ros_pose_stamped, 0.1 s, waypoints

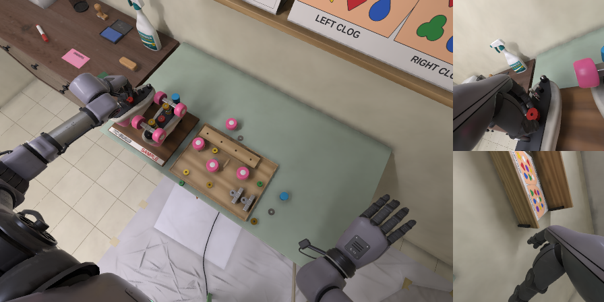R 444 -255 299, 75 -49 -44, 58 16 80, 96, tips 15 -12 123, 26 105 124, 5 106 125, -16 106 122, -40 102 103. L 422 618 143, 1 0 -100, -85 -53 0, 21, tips 14 -25 125, 22 -62 126, 5 -59 125, -12 -41 58, -27 -39 52. Base. Head 33 69. Camera 207 30 869, 30 20 -93, 54 -84 0
right_pose: {position: {x: 0.4436, y: -0.2553, z: 0.2988}, orientation: {x: 0.634, y: 0.566, z: 0.139, w: 0.509}}
right_gripper: {position: 0.0960}
right_thumb: {thumb_x: 0.0150, thumb_y: -0.0120, thumb_z: 0.1231}
right_index: {index_x: 0.0259, index_y: 0.1054, index_z: 0.1244}
right_middle: {middle_x: 0.0050, middle_y: 0.1062, middle_z: 0.1253}
right_ring: {ring_x: -0.0161, ring_y: 0.1062, ring_z: 0.1217}
right_little: {little_x: -0.0397, little_y: 0.1020, little_z: 0.1032}
left_pose: {position: {x: 0.4219, y: 0.6183, z: 0.1429}, orientation: {x: -0.873, y: 0.487, z: -0.004, w: 0.000}}
left_gripper: {position: 0.0211}
left_thumb: {thumb_x: 0.0142, thumb_y: -0.0245, thumb_z: 0.1250}
left_index: {index_x: 0.0218, index_y: -0.0621, index_z: 0.1261}
left_middle: {middle_x: 0.0050, middle_y: -0.0591, middle_z: 0.1253}
left_ring: {ring_x: -0.0116, ring_y: -0.0409, ring_z: 0.0575}
left_little: {little_x: -0.0274, little_y: -0.0386, little_z: 0.0523}
base: {forward: 0.0000, left: 0.0000, turn_left: 0.000}
head: {pan: 0.575, tilt: 1.201}

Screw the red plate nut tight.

right_pose: {position: {x: 0.4437, y: -0.2546, z: 0.2988}, orientation: {x: 0.636, y: 0.565, z: 0.139, w: 0.507}}
right_ring: {ring_x: -0.0161, ring_y: 0.1062, ring_z: 0.1218}
left_pose: {position: {x: 0.4223, y: 0.6183, z: 0.1440}, orientation: {x: -0.922, y: 0.388, z: -0.003, w: -0.001}}
left_gripper: {position: 0.0217}
left_thumb: {thumb_x: 0.0145, thumb_y: -0.0254, thumb_z: 0.1247}
left_index: {index_x: 0.0218, index_y: -0.0635, index_z: 0.1261}
left_middle: {middle_x: 0.0050, middle_y: -0.0607, middle_z: 0.1253}
left_ring: {ring_x: -0.0114, ring_y: -0.0409, ring_z: 0.0570}
left_little: {little_x: -0.0276, little_y: -0.0385, little_z: 0.0525}
base: {forward: 0.0003, left: -0.0005, turn_left: 0.001}
head: {pan: 0.572, tilt: 1.200}
